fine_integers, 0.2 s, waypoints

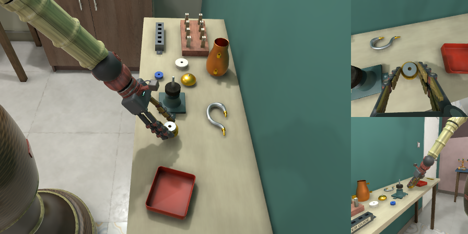R 622 -127 58, 50 -37 -78, -60 -80 0, 53. Camera 374 -632 799, 30 55 -78, 90 -43 4
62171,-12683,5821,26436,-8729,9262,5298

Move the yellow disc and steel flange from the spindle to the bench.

62162,-12793,3640,26307,-8848,9277,4600
